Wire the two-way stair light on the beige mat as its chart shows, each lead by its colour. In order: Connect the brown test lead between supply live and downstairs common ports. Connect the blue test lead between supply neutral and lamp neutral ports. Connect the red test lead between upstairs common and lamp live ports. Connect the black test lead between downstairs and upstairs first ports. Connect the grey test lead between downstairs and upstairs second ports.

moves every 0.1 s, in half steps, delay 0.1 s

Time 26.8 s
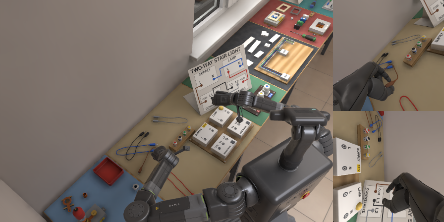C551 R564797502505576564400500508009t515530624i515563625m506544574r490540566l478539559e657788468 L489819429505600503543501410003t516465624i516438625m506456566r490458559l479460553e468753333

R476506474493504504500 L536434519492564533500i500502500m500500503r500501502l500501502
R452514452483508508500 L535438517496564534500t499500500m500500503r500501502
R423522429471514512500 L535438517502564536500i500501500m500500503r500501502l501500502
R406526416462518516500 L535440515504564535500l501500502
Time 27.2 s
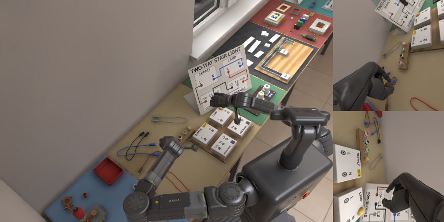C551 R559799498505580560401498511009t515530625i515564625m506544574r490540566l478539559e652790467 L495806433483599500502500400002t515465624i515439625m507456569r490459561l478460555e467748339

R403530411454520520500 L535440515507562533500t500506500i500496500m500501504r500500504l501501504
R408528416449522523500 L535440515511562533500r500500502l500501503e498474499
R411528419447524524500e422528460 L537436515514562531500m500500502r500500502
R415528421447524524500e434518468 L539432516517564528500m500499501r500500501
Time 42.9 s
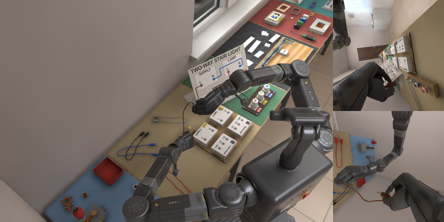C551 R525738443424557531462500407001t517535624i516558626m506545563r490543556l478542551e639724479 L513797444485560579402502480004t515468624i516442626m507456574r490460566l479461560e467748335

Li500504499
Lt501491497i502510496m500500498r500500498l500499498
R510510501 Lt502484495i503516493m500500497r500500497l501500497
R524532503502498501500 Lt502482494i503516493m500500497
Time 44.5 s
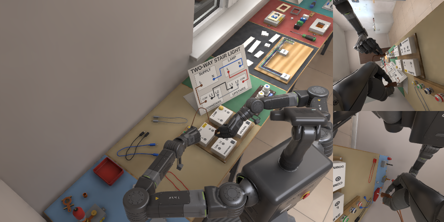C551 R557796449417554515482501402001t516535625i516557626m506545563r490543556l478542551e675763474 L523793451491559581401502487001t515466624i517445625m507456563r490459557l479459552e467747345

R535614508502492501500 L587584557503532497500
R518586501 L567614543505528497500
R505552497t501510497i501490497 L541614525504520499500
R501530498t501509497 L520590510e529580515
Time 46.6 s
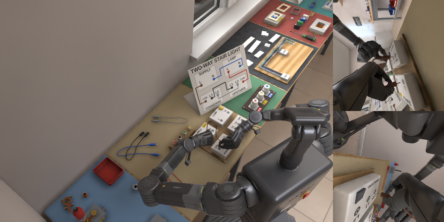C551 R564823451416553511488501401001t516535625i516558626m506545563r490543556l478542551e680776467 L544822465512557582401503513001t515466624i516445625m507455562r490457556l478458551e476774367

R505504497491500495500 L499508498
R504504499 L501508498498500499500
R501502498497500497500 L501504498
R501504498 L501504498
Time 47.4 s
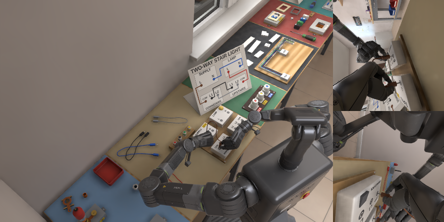C551 R564825450417556509488497401001t516535625i516557626m506545563r490543556l478542551e679777466 L544825465513557581401504513001t515466624i516445625m507455562r490457556l478458551e477776367

R500510500e498500501 L501510498
R500514500 L500514500
R498516499t503509497i502490496 L500518500
R498514499t503511497i502488496
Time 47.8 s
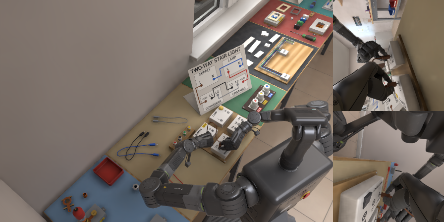C551 R564827450417555509488497401001t515535625i516558626m506545563r490543556l478542551e679778466 L545827465513557581401504513001t514466624i516444625m507455562r490457556l478458551e477777366

Rt504513496i502487495 L498510499498500499500
Rt504515495i502485494
Rt505517494i503483493m500500499
Rt505519494i503482493
Rt505518494 L500506500487500502500t503491497i502509497
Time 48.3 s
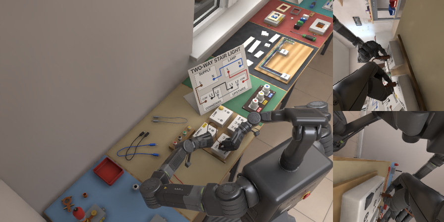C551 R564828450417555509488497401000t515535624i516557625m506545563r490543556l478542551e678779466 L545827465513557581401504513001t513466624i516444625m507455562r490457556l478458551e478778366

L501502504467502505500t501500500i500501500
L500498508452502509500t501501500i500499500e499424575
L500494508443502510500t501501500i500498500e507422581
L500486508443500510500t501501500i500498500e517426582
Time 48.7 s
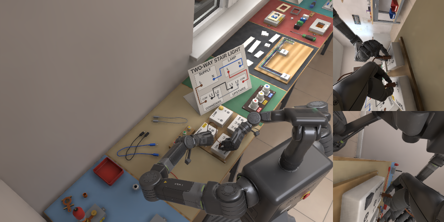C551 R564828450417555509488497401000t515536624i516557625m506545562r490543556l478542551e678779466 L545828465512570570401504513003t513468624i516444626m507455562r490457556l478458551e477771374

L500482508443500510500t500502500i499497500
L500478508443500510500t501504500i499494500m500501504r500502503l500501503
L500476508443502510500t501504500r500503504
L499474510445502511500t501502500m500501508r500502506l501502506
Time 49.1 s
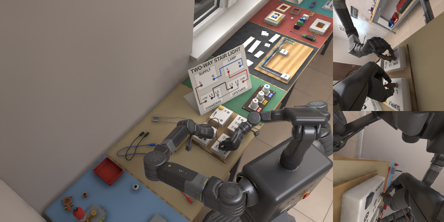C551 R564828450417555509488497401000t515536624i516557625m506545562r490543556l478542551e678779466 L545826465506592538401502512007t514470624i516440625m507455563r490457557l478458551e482759389

Rt506518494 L499472510445502511500t501499500m499500505l500501504
L500478506456500508500i500499500m499500504r500500503l500500503
L501486502476500503500m500500502r500500502l500500502
Lm500500502r500500502
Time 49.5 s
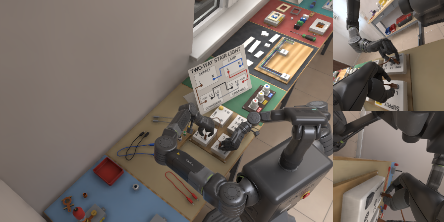C551 R564828451417555509488497401000t516536624i516557626m506545562r490543556l478542551e678779466 L545821466501600504401500513010t515471624i515436626m506456570r490459562l478460557e492754403

R499504496 Lm500500502r500500502
Lm500500502r500500502l500500501
Lm500500502r500500502
Lm500500502
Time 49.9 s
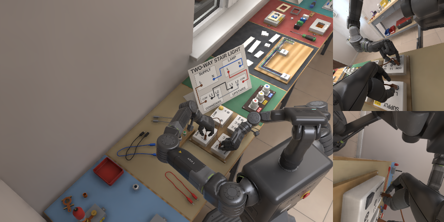C551 R564828451417555509488497401000t516536625i516557626m506545562r490543556l478542551e678779466 L544821466500600500401500513009t515470624i515436626m506456573r490460565l478460558e493754404

Lt500496500i500505500l501501501
L498500499
Li500506500
Lt500497500i501506500
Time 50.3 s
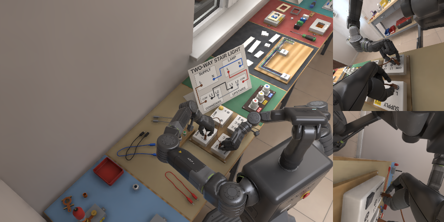C551 R564828451417555509488497401000t516536625i516557626m506545562r490543556l478542551e678779466 L544821466500600500401500513004t515467624i515440626m506456574r490460566l479461559e494754404

Lt500497500i501506500
Li501506500
L499500498t500497500i501506499
Lt500496500i500504499
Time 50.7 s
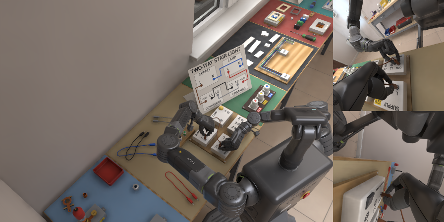C551 R564828451417555509488497401000t516536625i516557626m506545562r490543556l478542551e678779466 L544821466500600500401500513000t515465624i516445626m506456574r490460566l479461560e494754404

Lt500499500i500504499
Lt500494498i501508497m500500498r500500498l500500499
L499500498t501493498i502510497m500500497r500500497l500500497
L499502496
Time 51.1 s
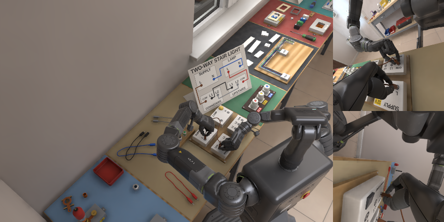C551 R564828451417555509488497401000t516536625i516557626m506545562r490543556l478542551e678779466 L544821466500600500401500513000t515464624i516448626m506456573r490460565l479461559e494754404

Lm500500497r500500497
L497506495m500500497r500500497l501499498
L497512497t501492498i501509497m500500497l501499498
Rt506518494 L497516497m500500497r500500497l500499498
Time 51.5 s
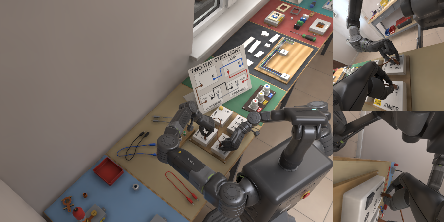C551 R564828451417555509488497401000t516536625i516557626m506545562r490543556l478542551e678779466 L544822466500600501401500513000t515464624i517448626m506456569r490460562l479460556e493754404

L499520498
L499524498m500500497r500499498l500500498e505506504
L497528497
L495532496
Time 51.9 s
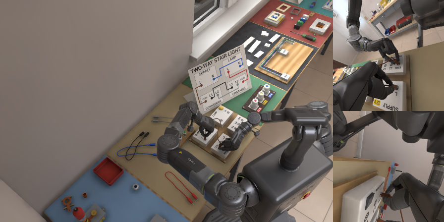C551 R564828450417555509488497401000t516535625i516557625m506545562r490543556l478542551e678779466 L545823466500600501401500513000t515465625i517450625m506456566r491459559l479460554e494755404

L494526498t501490497i501508497m500499499r499499499l500499499
L494526498
L494526500498500501500
hold
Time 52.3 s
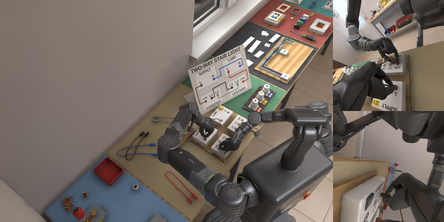C551 R564828450417555509488498401000t516535625i516556625m506545562r490543556l478542551e678779466 L545824466500600501401500513000t515465625i517450625m506455565r490458558l478459552e494755404

hold
L494514500
L494502500
L494498500
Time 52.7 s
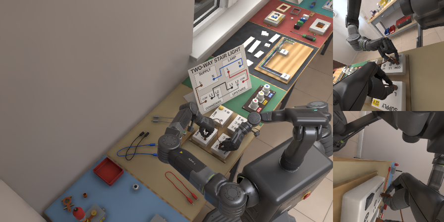C551 R564828450417555509488498401000t516535625i516556625m506545562r490543556l478542551e678779466 L545823466500600500401500513000t515465624i517449625m506455565r490458558l478459552e494755404

L496494501
L496494499
hold
hold
hold
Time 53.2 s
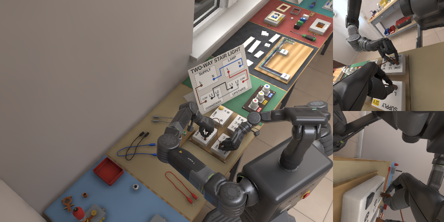C551 R564828451417555509488497401000t516535625i516557625m506545562r490543556l478542551e678779466 L544823466500600500401500513000t515464624i517449626m506455565r490458558l478459552e494754404

Lt500493498i501507498
Lt500498499i500499499m500501504r500500502l501501502
Rt507518493i503483493 Lt500504500i499491500m500502508r500501504l500501503
Lt500507500i499488500l501502506
Lt500507500i499488499m500500502l500501505
Li499493500m500500502r500500502l500501504
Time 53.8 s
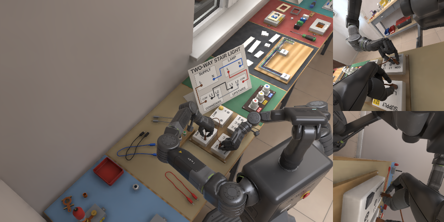C551 R564828451417555509488497401000t517536624i516557625m506545562r490543556l478542551e678779466 L544823466500600500401500513004t515468624i516440625m506457572r490459562l479461557e494754404

Lt500501500m500500502r500500502l500500502
Lm500500502r500500502
L497486491i500501500m500499501r500500502
L494466477r500500502
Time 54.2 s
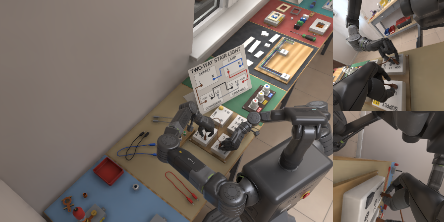C551 R564828451417555509488497401000t517536624i516557625m506545562r490543556l478542551e678779466 L544823466500600500401500513010t515471624i515435625m506457574r490459564l478461560e494754404

L478438462506498500500e455458462
L456416451513496498500e433446430
L430412456526492497500e421450401
L410428471539488495500e423472387
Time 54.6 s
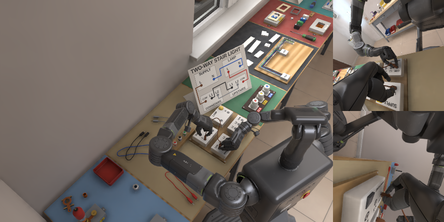C551 R564828451417555509488497401000t517536624i516557625m506545562r490543556l478542551e678779466 L539810459500600506401500511009t515471624i515436625m507456574r490459566l478461560e486747397

L400450487549484496500e431492380
L399466497553482497500e445508384
L394472506556482500500e456516387
L393480510556484502500e469528399
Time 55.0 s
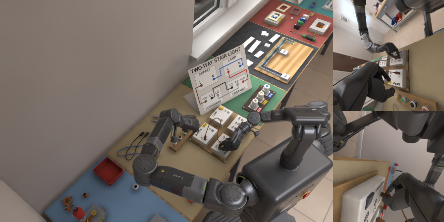C551 R564828451417555509488497401000t517536624i516557625m506545562r490543556l478542551e678778466 L520800459500593538400500500009t515471624i515436625m507456574r490459566l478461560e472744374

L399482512548486502500e480526419
L416486510535490502500
L443492510520494502500
L473496507
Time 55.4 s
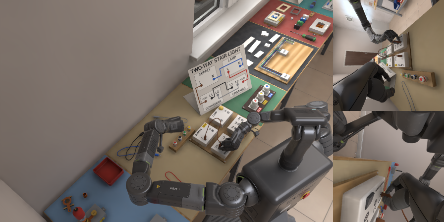C551 R564828450417555509488498401000t517535624i516557625m506545562r490543556l478542551e678779466 L501797462495578563400500492009t515471624i515436625m507456574r490459566l478461560e468749358

Rt505518494 L493498502502498501500
hold
hold
hold
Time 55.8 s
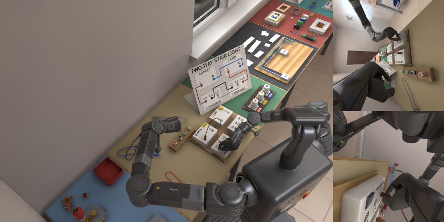C551 R564828451417555509488497401000t517535624i516557625m506545562r490543556l478542551e679779466 L499797462494576564400500491009t515471624i515436625m507456574r490459566l478461560e468750357

hold
hold
L502498501
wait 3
R497500497498500479500t503514496i502487495
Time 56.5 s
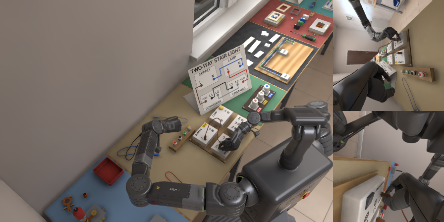C551 R564828450417555509488497401000t517535624i516557625m506545562r490543556l478542551e678779466 L499797463494577564400500491009t515471624i515436625m507456574r490459566l478461560e468750357

R492496498494500457500t501505499i501495499
R490490499494498442500t501500500i500501500
R489488501493500439500t501499500e419444549
R487484500495500440500t501498500i500502500e412444543
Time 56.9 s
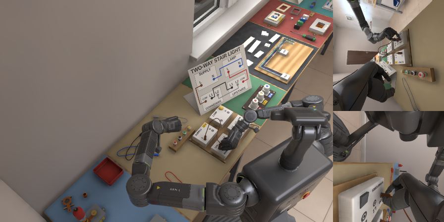C551 R564828450432573507488498401002t516534625i516557626m506545562r490543556l478542551e671773472 L499797463494577564400500491009t515471624i515436625m507456574r490459566l478461560e468750357

R489480501494500442500t500498500i499502500e406448535
R490476499494500442500t499495499i499506499m500500502r500499501l500499501
R490474499494500442500t498496499r500500503l500500503
R490472499494498442500t498498500m500500505r500499504l500499504
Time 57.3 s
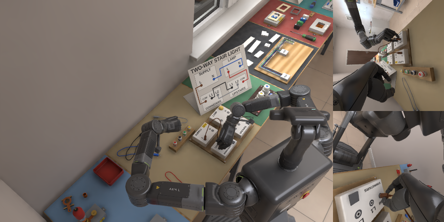C551 R563826451465594503487499401006t517531625i516560626m506545563r490543556l478542551e654763479 L499797463494577564400500491009t515471624i515436625m507456574r490459566l478461560e468749357

R490472499496498444500i500502500m500497506r500497504l501497504
R494482498496500463500m500499508r500498506l501498505 L502498499
Rl500500503
Rr500500504l500501503
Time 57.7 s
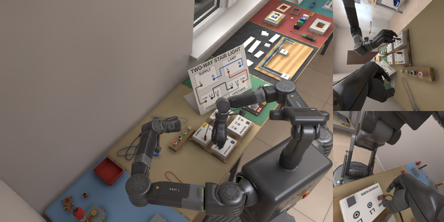C551 R562821450499600500488500401010t515529625i515565625m507542569r490540562l478539556e636757480 L499797463494577564400500491009t515471624i515436625m507456574r490459566l478461560e468749357

R504498499m500500502l501500502
Rm500500502l501500501
Rr500500501l501499501
Rt500504499
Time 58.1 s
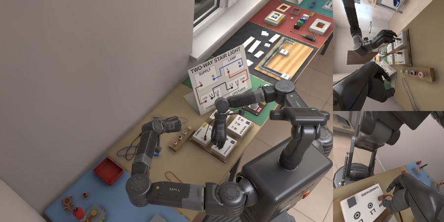C551 R562821451500600500487500401010t515529625i515565625m507543573r490540565l479540559e636757480 L499797463494577564400500491009t515471624i515436625m507456574r490459566l478461560e468749357

R502500501t500507500i500497501
R501502502
Ri500496500
Rt500505500i501493500
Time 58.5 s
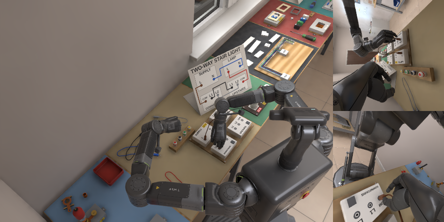C551 R562822451500600500487500401004t515534625i515563626m507543574r490540566l479539560e636757480 L499797463494577564400500491009t515471624i515436625m507456574r490459566l478461560e468749357

R502500499t500506500 L502498499
Ri501494500
Rt500501499i501493499
Rt500505498i500496498
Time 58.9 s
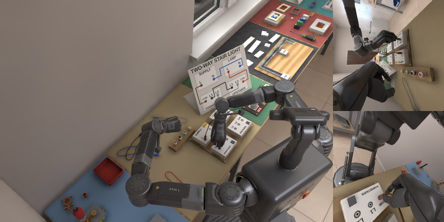C551 R562822451500600500487500401000t515539625i516557626m507543574r490540566l479539560e636757480 L499797463494577564400500491009t515471624i515436625m507456574r490459566l478461560e468749357

Rt500510497i501491497m500500498r500501498l500500498
Rt500512497m500500497r500500497
R502500499l501500497
Rm500500497r500500497
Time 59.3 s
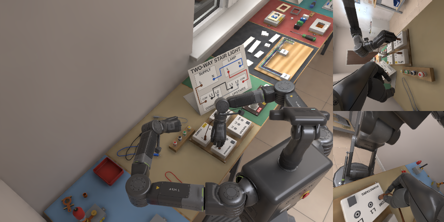C551 R562822451500600500487500401000t515540625i516556626m507543573r490540565l479539558e636757480 L499797463494577564400500491009t515471624i515436625m507456574r490459566l478461560e468749357

R502504499m500500497r500500497l501501497
R502508499m500500497
R502512499m500500497r500500497l500500498
R504516499m500500497l500500498
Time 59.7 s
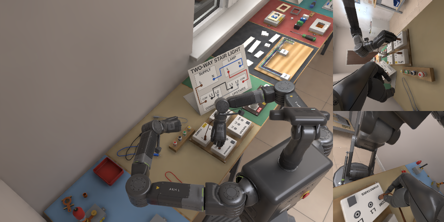C551 R562822451500600500487500401000t515540625i516556626m507544569r490540561l479540555e636757480 L499797462494577564400500491009t515471624i515436625m507456574r490459566l478461560e468749357

R504518499
R504520499m500501497r500501498
R504522499l500501499
R504524499e496506499
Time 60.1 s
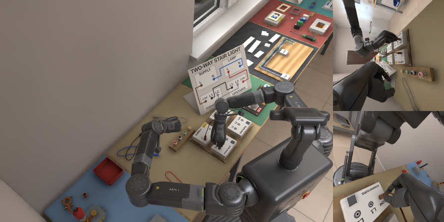C551 R562823451499600500487500401000t514540625i516556626m507544565r490540559l479540553e636758480 L499797462494577564400500491009t515471624i515436625m507456574r490459566l478461560e468749357

R505524497
R505524497r499501499
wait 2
R505512497
R505502497
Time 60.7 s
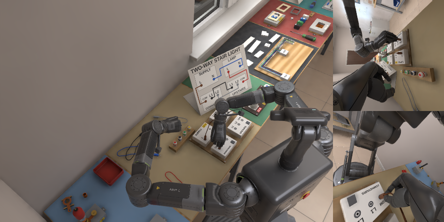C551 R562824451499600500487500401000t514540625i516556626m507545564r490542558l478541552e636758480 L499797462494577564400500491009t515471624i515436625m507456574r490459566l478461560e468750357

R505496497
R505494497
R505494497
Rt502508498i501493498r500501500
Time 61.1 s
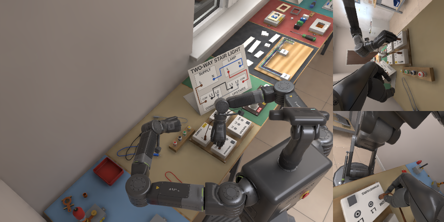C551 R562823451500600500487500401000t514540625i516556626m507545564r490542558l478541552e636757480 L499797463494577564400500491009t515471624i515436625m507456574r490459566l478461560e468750357

Rt502507498i501495498m500500501r500500501
Rm500499502r500500502l500500501
R502496499m500499503l500500502
Rt502506498i501496499m500500502r500500502
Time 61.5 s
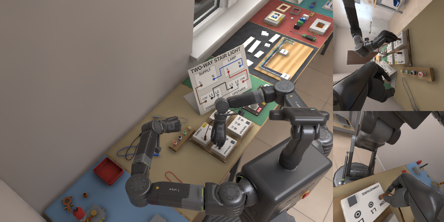C551 R562823451500600500487500401000t514540625i516556626m507544566r490542559l478541553e636757480 L499797463494577564400500491009t515471624i515436625m507456574r490459566l478461560e468750356

Rt502499499i500501500m500499503r500499503l501499502
Rt501492500i499506500m500498504r500498504l501499503
Rt501490500i499508500m500498505r500498504l500499502
Rt501490500l500500502
Rt500495500r500500502l500500502
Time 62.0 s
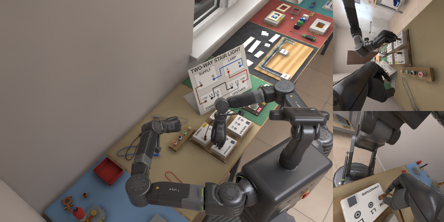C551 R562822451500600500487500401003t515534625i516560626m507542571r490540563l478540556e636757480 L499797462494577564400500491009t515471624i515436625m507456574r490459566l478461560e468750357

Rm499501501
Rm499501501r500501502
Rl501500501
Rm500501501
R509488498 L496494501497496495500
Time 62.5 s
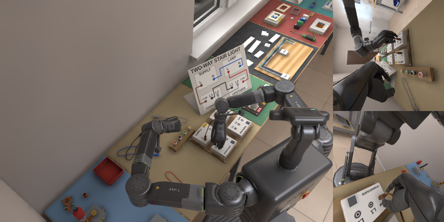C551 R562823451500600500487500401010t515529625i515564626m506543573r490540566l479540559e636757480 L499797463494577564400500491009t515471624i515436625m507456574r490459566l478461560e468750357

R521468500l500499501 L481488501491488489500
R533442508501504502500 L465480504481476480500
R539420522502510507500e562456508 L455474505473464471500
R537410538502520513500e580450505 L452472507467456463500
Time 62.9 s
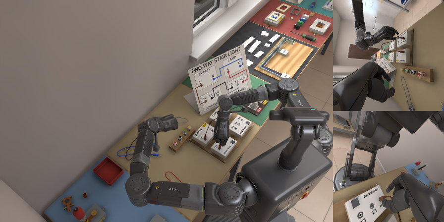C551 R566815452499600500486500401010t515529625i515565626m506543574r490540566l479539560e640755481 L494795463495582557402508480009t515471624i515436625m507456574r490459566l478461560e468749357

R529414550504528520500 L454474507464454460500
R518424558507536525500 L454476507464452460500
R511434562510542528500 L457478506466452461500e503480520
R504442564512544529500 L457478506466452461500
